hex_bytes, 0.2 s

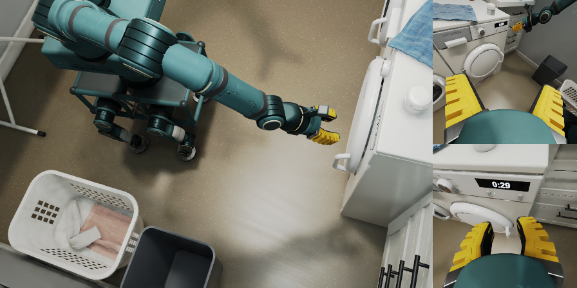R 138 957 422, 79 61 2, 2 0 -100, 41. L -27 834 944, 36 45 -82, -91 -1 -41, 87. Camera 1703, -16 91 38, 98 17 0

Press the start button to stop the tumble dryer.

8417B66EB80A80281610C8008007FF800800800009
